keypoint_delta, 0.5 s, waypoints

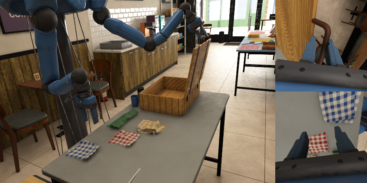R -266 467 917, 8 100 -4, -86 9 50, 61. L 417 170 1397, 50 82 -30, 71 -58 -40, 26. Base. Camera 1451, -3 34 94, 100 7 0

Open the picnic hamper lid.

R500500500 L505500498504498498497503502 B500500500
